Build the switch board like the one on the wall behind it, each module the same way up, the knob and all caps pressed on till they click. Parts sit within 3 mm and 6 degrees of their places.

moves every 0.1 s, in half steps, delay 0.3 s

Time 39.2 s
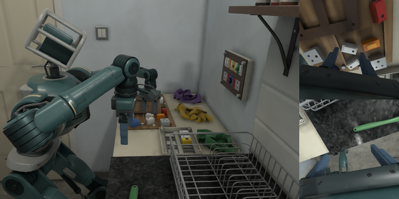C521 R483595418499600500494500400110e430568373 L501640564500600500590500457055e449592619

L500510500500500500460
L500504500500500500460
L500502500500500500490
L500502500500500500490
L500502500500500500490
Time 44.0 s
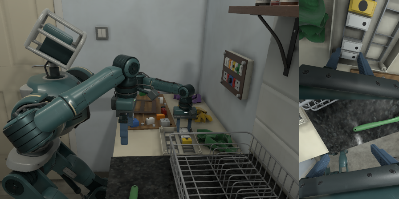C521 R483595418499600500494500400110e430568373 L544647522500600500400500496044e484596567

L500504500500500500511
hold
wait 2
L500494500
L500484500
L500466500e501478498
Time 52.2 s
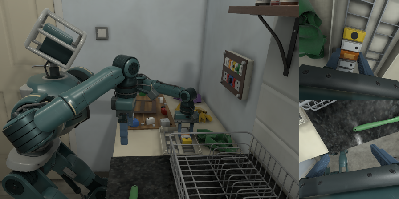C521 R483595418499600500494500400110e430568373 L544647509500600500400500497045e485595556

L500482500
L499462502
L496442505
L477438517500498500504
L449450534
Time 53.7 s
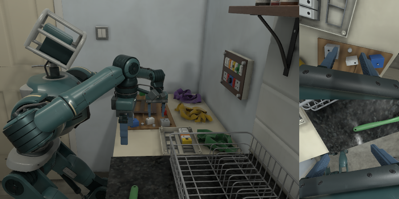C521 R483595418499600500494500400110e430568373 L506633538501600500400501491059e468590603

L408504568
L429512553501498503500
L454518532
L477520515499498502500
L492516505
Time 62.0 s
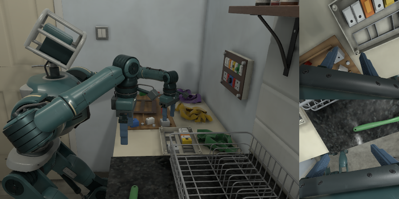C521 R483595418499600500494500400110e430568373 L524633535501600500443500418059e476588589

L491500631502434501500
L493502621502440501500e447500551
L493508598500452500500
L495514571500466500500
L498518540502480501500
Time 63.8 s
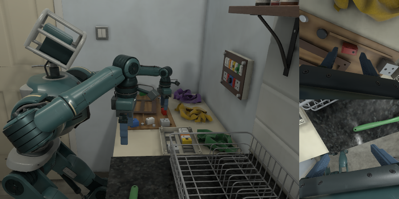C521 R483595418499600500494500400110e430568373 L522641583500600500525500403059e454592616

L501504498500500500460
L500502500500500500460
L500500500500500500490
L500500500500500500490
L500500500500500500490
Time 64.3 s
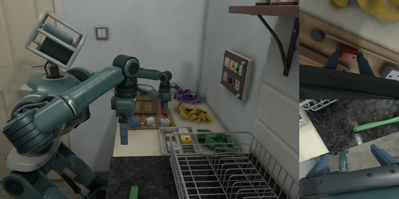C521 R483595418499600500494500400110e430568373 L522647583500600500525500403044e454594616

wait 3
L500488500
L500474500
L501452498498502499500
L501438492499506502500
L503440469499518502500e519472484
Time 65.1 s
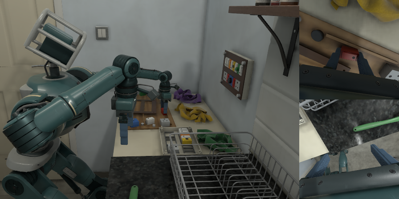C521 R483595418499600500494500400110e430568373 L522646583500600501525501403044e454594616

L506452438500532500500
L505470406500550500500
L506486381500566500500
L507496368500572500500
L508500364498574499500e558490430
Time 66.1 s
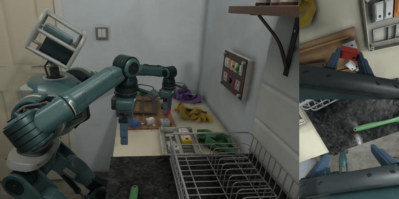C521 R483595418499600500494500400110e430568373 L524631543500600500451500413044e472587597

L509500369498574499500e528492391
L508502381498566499500e520496394
L506508400498556499500
L504518427498540499500
L503526452498526499500
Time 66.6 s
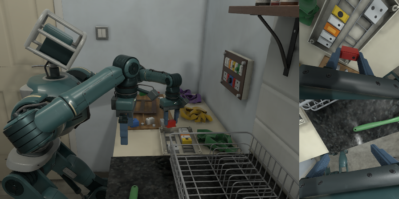C521 R483595418499600500494500400110e430569373 L526631508500600501407500463044e483586569

L502526477500514500500
L501522492
L501512498
hold
hold
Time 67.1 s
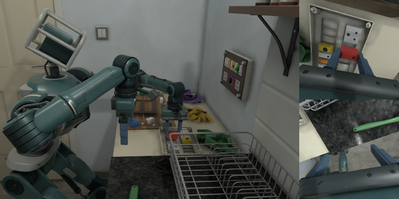C521 R483595418499600500494500400110e430568373 L527635490499600500400499496044e485589552

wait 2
L500514500
L500528500501502498500
L500542500
L500544500
L498538499
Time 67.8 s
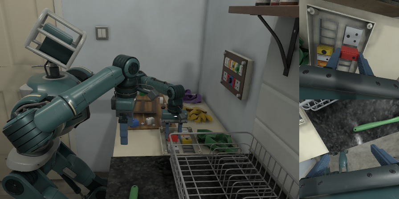C521 R483595418499600500494500400110e430568373 L527639490500600500400500496044e485590552

L500526500
L500516500
hold
hold
L500504500499500502511
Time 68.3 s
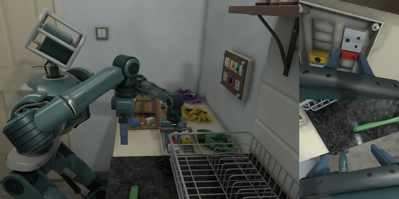C521 R483595418499600500494500400110e430568373 L527648490500600500400500497044e485595553

hold
L500500500500500500500
hold
hold
L500488500
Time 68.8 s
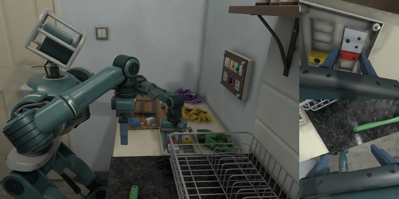C521 R483595418499600500494500400110e430568373 L527648490500600500400500497055e485596553

L500474500
L499452502e500472500
L493440508500506500504e498462510
L474442529500518500500
L453456553500532500500
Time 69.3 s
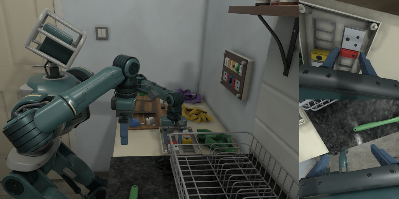C521 R483595418499600500494500400110e430568373 L527645490500600500400500497055e485594553

L431476577499548502500
L416490593499558502500
L409498601499562502500
L406500602500564500500e456506618
L406500602502564501500e444502616
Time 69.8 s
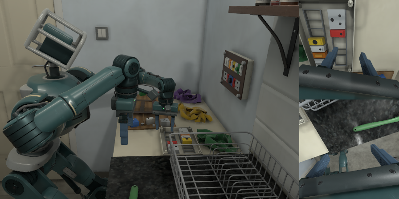C521 R483595418499600500494500400110e430568373 L515633503500600500403500524059e483588567

L406500602501564503500e437504607
L410500597501562503500
L418502589499558502500
L435510572501546503500
L453516553501532503500
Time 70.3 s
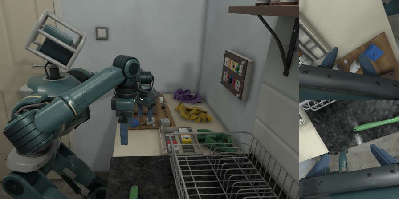C521 R483595418499600500494500400110e430569373 L492633529501600500432501573059e471590598

L472520528501518503500
L489518513499508502500
L499512504
hold
hold
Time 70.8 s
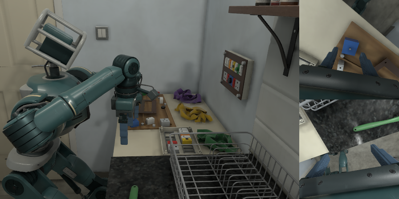C521 R483595418499600500494500400110e430568373 L479636544500600500457500590059e456593615

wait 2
L500510500
L498520499500502500500
L497534501
L499542502
L499536502
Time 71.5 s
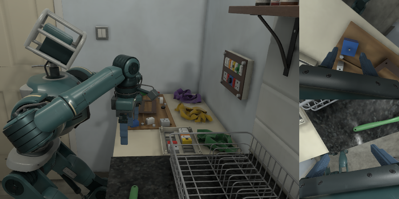C521 R483595418499600500494500400110e430568373 L479638544500600500458500591059e455594615

L500522500501500498460
L500510500501500498460
L500504500500500500460
L500502500500500500460
L500502500500500500490
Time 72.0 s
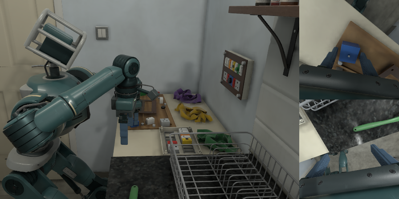C521 R483595418499600500494500400110e430568373 L479646544500600500458500591055e455597616

L500502500500500500490
L500502500500500500490
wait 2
L500490500
L500474500
L503452497
L507436494499496502500e510468491
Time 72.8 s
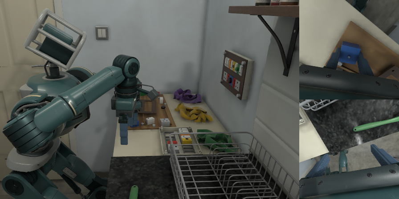C521 R483595418499600500494500400110e430568373 L478647544500600500459500591044e455597616

L524438477499482502500
L546450457500468500500
L571472435502452501500
L590488420500438500500
L598498410501432498500
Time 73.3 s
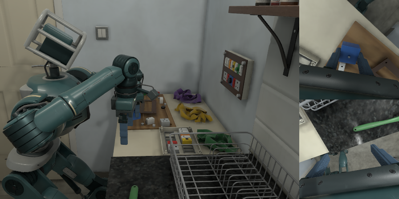C521 R483595418499600500494500400110e430569373 L482633541500600500451500587044e458592613

L601500407501430498500
L601500407501430498500e556488391
L599502411501430498500e542484392
L590506418500436496500
L577510431499446497500
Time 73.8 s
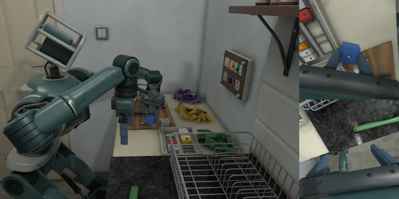C521 R483595418499600500494500400110e430569373 L505630519499600500412499547044e476589590

L558518449499460497500
L538528467501474498500
L521528484501486498500
L508522495
L502512501
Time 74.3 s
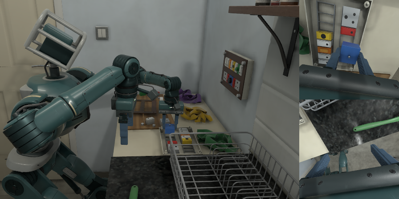C521 R483595418499600500494500400110e430569373 L525633501500600500400500500044e484587565

hold
L500500500
hold
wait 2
L499514502
L499528502
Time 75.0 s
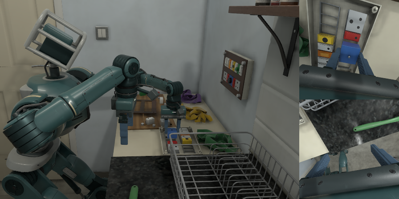C521 R483595418499600500494500400110e430569373 L526637499500600500400500497044e484589561

L499540502
L500542500
L500536500
L499526502
L500512500
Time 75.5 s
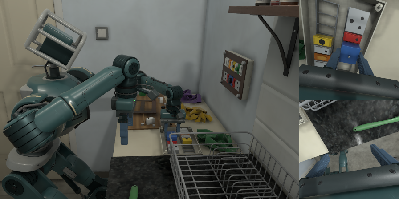C521 R483595418499600500494500400110e430569373 L526643499500600500400500497044e484592562

hold
L500502500
hold
L500502500500500500511
hold
hold
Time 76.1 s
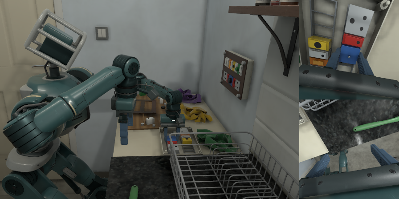C521 R483595418499600500494500400110e430569373 L526647499500600500400500497044e484595562

hold
L500498500
L500488500
L500474500e501482498
L499452504e499468502
L499438515500498500504
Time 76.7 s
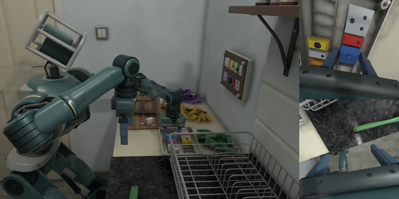C521 R483595418499600500494500400110e430569373 L526648500500600500400500497055e484595562

L497444544500492500500
L493460576500486500500
L489480609500482500500
L488492628500480500500e466496609
L487500638499480502500
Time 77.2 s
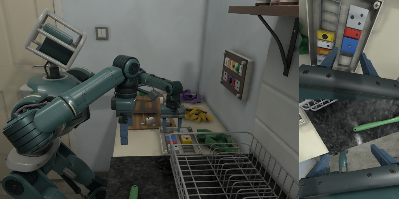C521 R483595417499600500494500400110e430569373 L526636503500600500400500494059e484589566

L487500638501480503500
L486500636501480503500
L486500636502478501500
L485500637500478500500e433502582
L487500638500478500500e435500570
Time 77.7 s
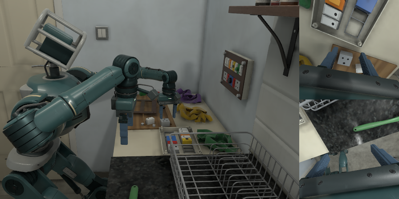C521 R483595418499600500494500400110e430568373 L523633536500600500403500477059e474589593

L488500636500478500500e437502560
L488500636502480501500e438504552
L487500638502480501500e441502544
L486500636502478501500
L486500636500478500500
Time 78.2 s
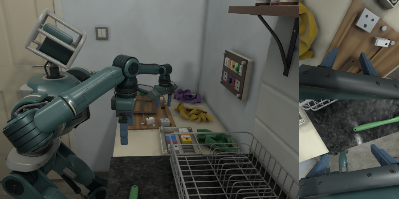C521 R483595418499600500494500400110e430569373 L520633572500600499409500458059e457590613

L488500636500480500500
L488500636502480501500
L486500636502478501500
L486500636502478501500
L486500636502478501500e503492499
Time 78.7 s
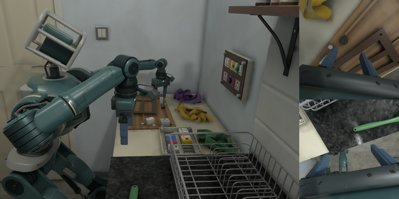C521 R483595418499600500494500400110e430569373 L517633608500600499419500442059e444591623

L488500630503480499500e513490494
L489500620503482499500e529490485
L492508595500486500500
L496514569502490501500
L499518538503494499500
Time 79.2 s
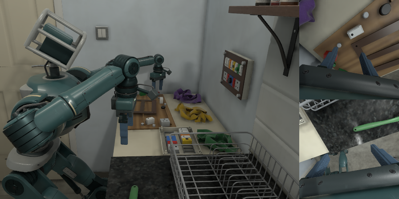C521 R483595418499600500494500400110e430568373 L513633644500600500432500427059e442591623

L501518515
hold
L502504501
L503500499
hold
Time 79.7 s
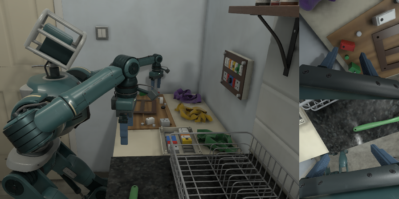C521 R483595418499600500494500400110e430569373 L512637660500600500438500421059e449591620

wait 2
L504510501
L507520503
L508534501
L506542500
L502536501
